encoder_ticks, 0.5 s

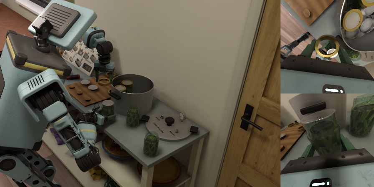R joints 48 26 -78 116 -44 -59 -101, 445 8 45, 90 39 -20, 39 -92 -1, 75. L joints 141 27 -115 108 110 -73 125, 450 104 213, 0 1 -100, 79 -62 0, 72. Torso joints 435. Base. Camera -151 -1441 1082, 42 76 -49, 89 -44 7
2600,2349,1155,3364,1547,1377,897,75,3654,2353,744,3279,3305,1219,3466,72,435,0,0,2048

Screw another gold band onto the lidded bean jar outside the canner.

2598,2349,1155,3363,1546,1378,899,69,3620,2240,729,3220,3303,1275,3715,64,436,0,0,2048
